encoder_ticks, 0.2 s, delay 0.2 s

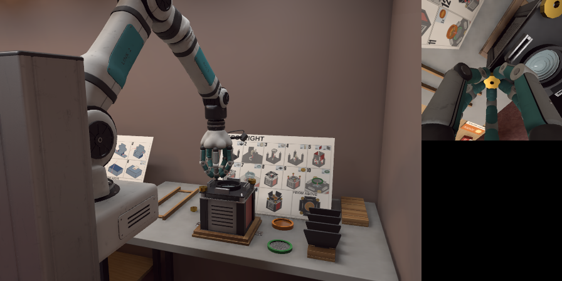R joints 8 31 99 0 49 -169, 607 -75 966, 0 0 -100, -95 33 0, 20, tips 0 -18 146, 17 -6 147, 11 15 146, -10 14 147, -17 -6 146. Torso joints 703. Base. Camera -399 -443 1262, 92 36 -17, 36 -93 -1
2136,2404,3177,2045,2609,130,20,0,-18,146,17,-6,147,11,15,146,-10,14,147,-17,-6,146,703,0,0,2048

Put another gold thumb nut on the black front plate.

2137,2411,3178,2045,2601,130,5,0,-2,138,-3,3,134,1,-2,135,2,-5,133,3,0,134,703,0,0,2048
